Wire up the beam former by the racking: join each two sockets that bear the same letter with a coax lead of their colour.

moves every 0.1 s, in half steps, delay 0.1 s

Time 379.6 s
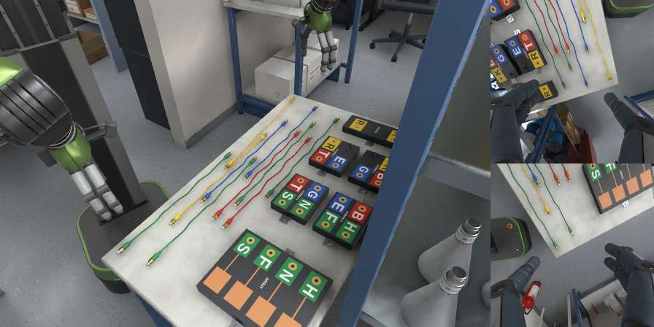C543 R426614358521598496549486414094t500444646i512555647m488555647e359533401 L542613481500600495458504590094t500556646i512445647m488445647e469535494

R590484488490512451500t500511497i500489496m500489496 L482502436490530497500t500489498i500511497m500511497
R585478488490514451500t500511493i500489492m500489492 L480502435490532497500t500489494i500511493m500511493
R583470488490514451500t500512487i500487486m500487486 L477502439490532497500t500488488i500512487m500512487
R579464487492516451500t500512486i500488487m500488487 L476500436492532500500t500488485i500512486m500512486
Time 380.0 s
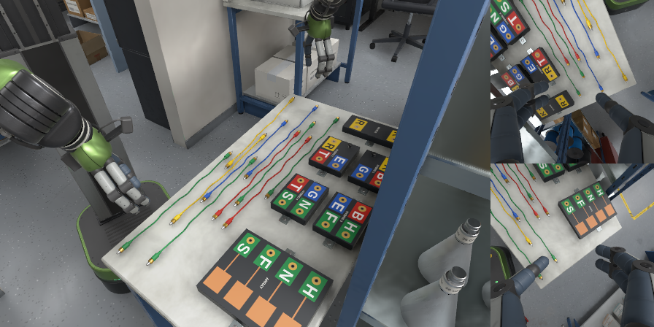C543 R442611355546588489537469412065t500458642i512540642m488540642e359537402 L541615469499599490474509596066t500542642i512460643m488460643e466540490

R576458486492516451500t500511490i500489491m500489491 L473500437492532500500t500489489i500511490m500511490
R570452484494516452500t500511495i500490496m500490496 L471500437492534498500t500489494i500511495m500511495
R566448483494516452500t500510499i500490499m500490499 L470500441492534498500t500490498i500510499m500510499
R562440481494518452500t500506500i500499500m500499500 L470500441494534498500t500491500
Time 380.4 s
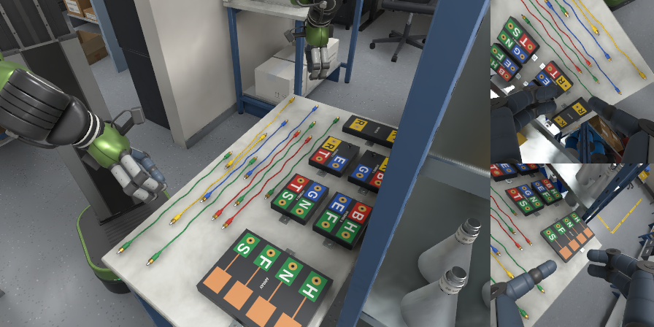C543 R456605352566572480519458411037t500472630i512526631m488526631e357543404 L538615459498599486493514599038t500528630i512473631m488473631e462545486

R556438480494520452500t500506497i500496498m500496498 L470498443494534498500t500494498i500504499m500504499
R550432480494520452500t500503500i500497500m500497500 L466500441494534498500t500498500i500502500m500502500
R542430477496522453500t500504500i500495500m500495500 L465498443494534498500t500496498i500503499m500503499
R534426477496522453500i500496501m500496501 L463498443494534498500t500489494i500509496m500509496
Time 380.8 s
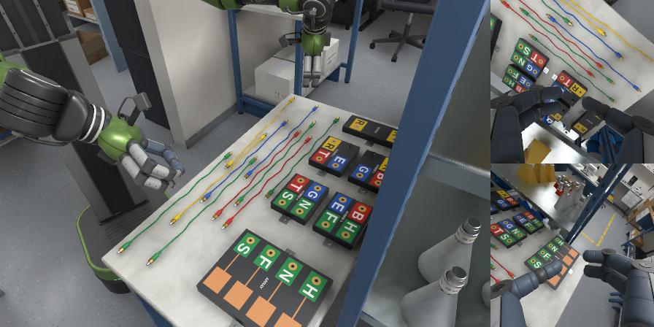C543 R467594348580552470497453412026t500479629i512521630m488521630e356548405 L533616448495599483512517598025t500522629i512479630m488479630e457551482

R529424475498522453500t500506497i500496498m500496498 L463498445494534498500t500499500i500501500m500501500
R522420475498522453500t500501500i500498500m500498500 L460496446496534499500t500494498i500505499m500505499
R514418475497524455500t500505498i500496499m500496499 L457496449497534497500t500504504i500498502m500498502
R506418475499526456500t500498502i500500501m500500501 L457494449497536497500
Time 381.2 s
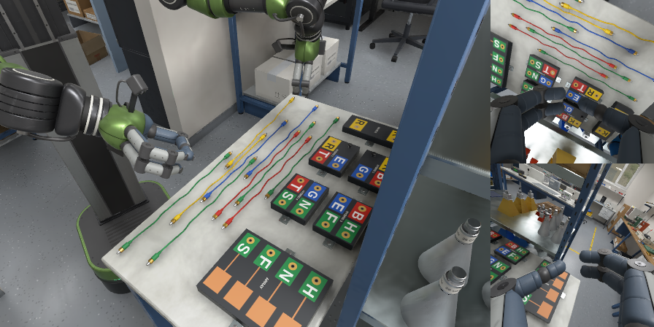C543 R473581343586529459474456414018t500482628i512518630m488518630e354553407 L528616439493598482531519593015t500516627i512484629m488484629e453555479

R497420474501526456500 L455496450497536497500
R492418472501526454500 L454494452497536497500i500499501m500499501
R484420472503526455500 L453496454499536498500
R475422471505528458500 L451494456499536496500
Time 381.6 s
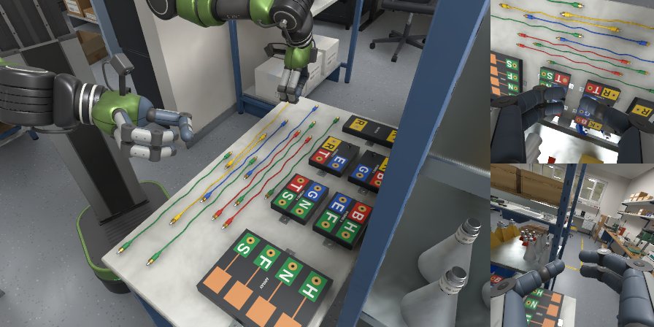C543 R474568338584508446452466420019t500481630i512517630m488517630e352558410 L521615431491598482550520584019t500519629i512482630m488482630e447560477

R467424471507528458500 L451494456499536496500
R460426473507528458500 L448494457499538496500
R454430473509528459500 L447494461499538496500
R446436473510530459500 L447492463499538496500
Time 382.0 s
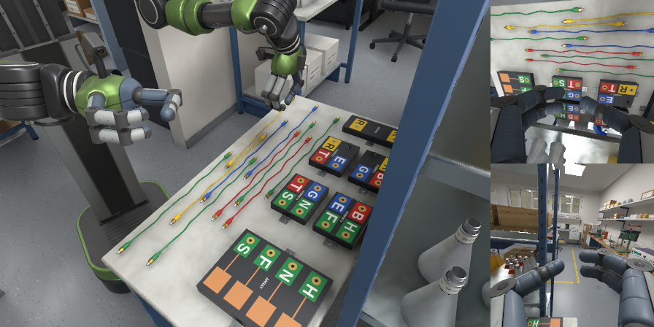C543 R469555333574492433433482428019t500481630i512517630m488517630e349563412 L513615423489598484567519572020t500519629i512482631m488482631e441565475

R441440474512530460500 L446492465500538494500
R435446474514530460500 L446490465502538494500
R430452474514530462500 L443490468502538494500
R422460476516530463500 L442488470502538492500
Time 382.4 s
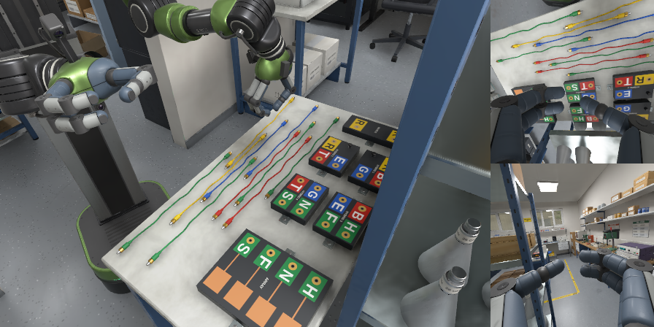C543 R460545327559482421420504440020t500481630i512517630m488517630e346568415 L505614417489599487582516555020t500519629i512482631m488482631e435570474

R415464478517532464500 L440490471502540492500
R405468481514536467500 L435488472503542490500
R396468483511540472500 L432486471505544491500
R393472488507540477500 L432484475505544489500
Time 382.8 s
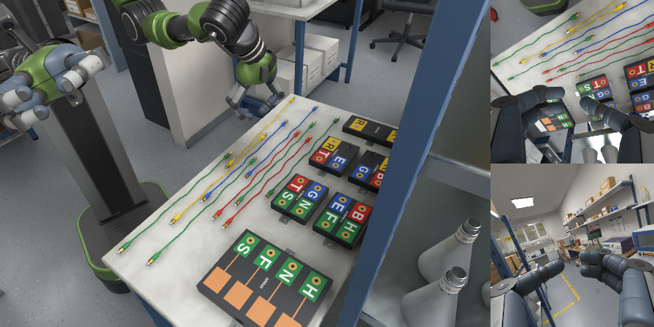C543 R446540323539480410414525457020t500481630i512517630m488517630e343573419 L495612412491599491593511535020t500519629i512482631m488482631e428575473

R394474492504540480500 L437484479505542489500
R390474498504540480500 L438484483504542489500
R382478502506542481500 L436482484504542489500
R377484506511540478500 L433480486506542487500
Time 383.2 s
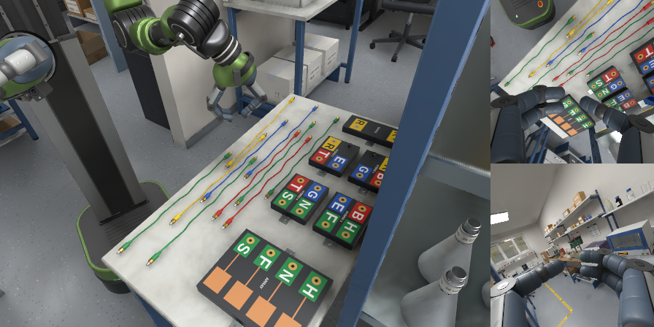C543 R428537321516480403410537478020t500481630i512517630m488517630e339578422 L485610408496600496599504512020t500519629i512482631m488482631e420579474

R378496510516536476500 L433480488506542487500
R383510514523532472500 L436478491507542485500
R393522515528528469500 L439478496507540485500
R402534518533524468500 L442478497507538485500
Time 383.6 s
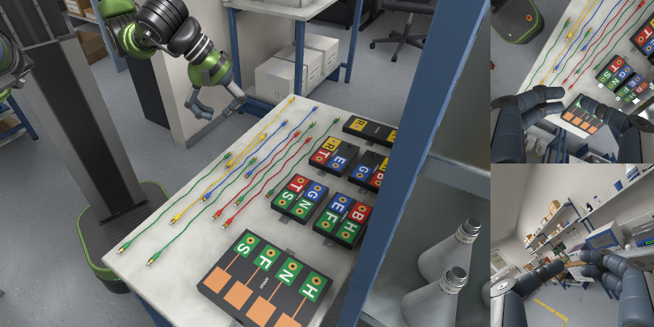C543 R408537322494489401414550500020t500481630i512517630m488517630e334584427 L475607406503600499599497488020t500519629i512482631m488482631e413584476

R412544521534522471500 L444476499505536485500
R416550527536520471500 L445476502505536483500
R421556532538518472500 L444474504505536483500
R424562537539516474500 L444472506508536481500
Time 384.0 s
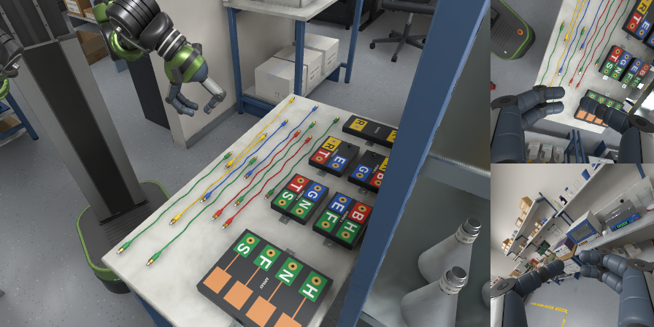C543 R394545325482511402424562521020t500481630i512517630m488517630e329587431 L466603406513599501594488467020t500519629i512482631m488482631e407588479

R428564543543514476500 L443470508508536481500
R435568549544512478500 L445468508506536481500
R441568557546510481500 L446466511506536481500
R447570565545508482500 L448464513506536479500
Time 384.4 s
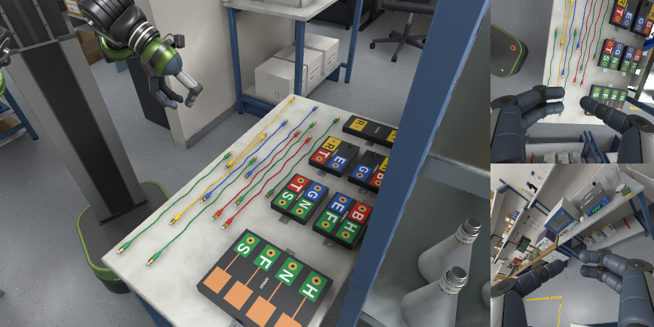C543 R382557332478537410436564541020t500481630i512517630m488517630e324591435 L458598407524597501583480448020t500519629i512482631m488482631e401591483

R450570573547506483500 L447462515507536477500
R453570578548502486500 L449462518505534476500
R457566585550500488500 L448458520505534476500
R459564592549498490500 L449458522505532476500
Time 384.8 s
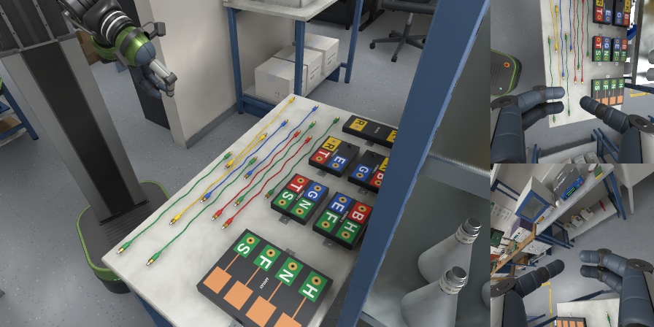C543 R374569344481561423442556559020t500481630i512517630m488517630e319594440 L449592409536593498568473432020t500519629i512482631m488482631e395594488

R463560600551496491500 L451454525506532475500
R466552596546494493500 L458456523505528476500
R473540582539492495500 L464464520504524480500
R480526559526494497500 L476474516502516486500
